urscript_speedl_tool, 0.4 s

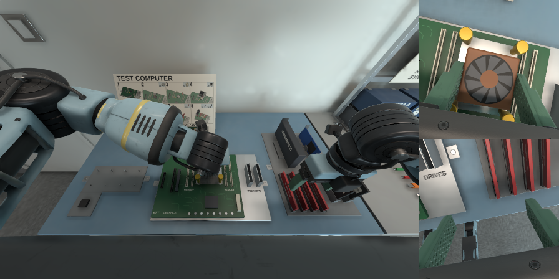R 271 368 146, 0 100 0, 100 0 1, 84. L -3 417 262, 1 88 48, 100 -1 0, 59. Base. Head 0 50. Camera 526, 0 77 64, 100 0 0

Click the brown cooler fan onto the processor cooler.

speedl(in_tool([0.000, 0.000, 0.000, 0.00, 0.00, 0.00]), a=5) # right
rq_move(61) # right
speedl(in_tool([-0.009, 0.004, 0.016, -0.01, 0.00, 0.02]), a=5) # left
rq_move(142) # left
set_base([0.000, 0.000, 0.000])
set_head([0.00, 0.00])
